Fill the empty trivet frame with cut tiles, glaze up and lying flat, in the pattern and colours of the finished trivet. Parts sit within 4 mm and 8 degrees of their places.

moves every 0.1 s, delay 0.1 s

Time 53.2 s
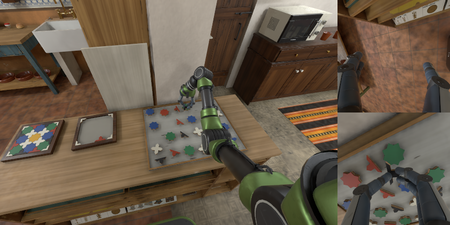C547 R520654412502600500600498492008t500487644i512512646m488513646e544623328 L369709239456590504589544491126t500575645i512426647m488426646e463654230 E488547

R415500473500477500500t500509496i500493497m500491496
R426500481500480500500m500492497
R440500491500485500500
R459500498500490501500
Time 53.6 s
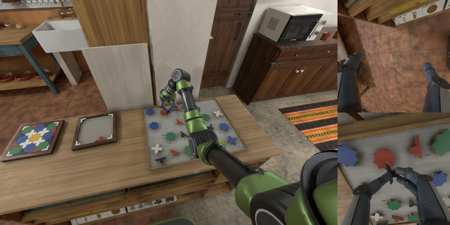C547 R497653405503600501599497515008t500487644i512512646m488513647e533622326 L369708242456590505589544489126t500575645i512426647m488426646e464653231 E488547

R476500501499494501500
R489499502
hold
hold
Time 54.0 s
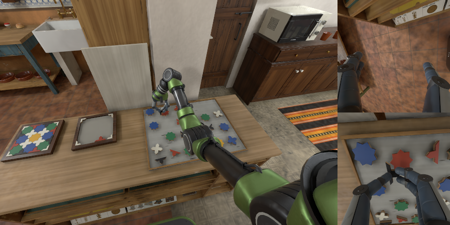C547 R488654405502600500597498522008t500487644i512512646m488513647e528617328 L370708242456590505589544489126t500575645i512426647m488426646e464653231 E488547

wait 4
R502499499
hold
hold
hold
